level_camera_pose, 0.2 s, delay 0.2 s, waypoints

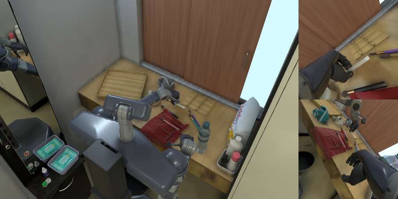R 178 1321 892, 1 100 8, 8 -8 99, 40, tips 15 19 124, 21 74 126, 4 74 125, -12 75 122, -28 77 109. L 165 1371 1305, 10 99 11, -61 15 -78, 9, tips 15 -32 124, 22 -56 126, 4 -57 125, -13 -55 121, -28 -53 109. Base. Camera 2235, -1 72 70, 100 1 0
R545830473501600508508492599040t500500500i500500500m500500500r500500500l500500500 L541843576510599511439515422009t500500500i500500500m500500500r500500500l500500500 B500500500

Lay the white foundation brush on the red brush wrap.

R545830473500600509509491599040m500501501 L536842561515597517439523424000t501488496i499507497m500502499r500501500 B500500501
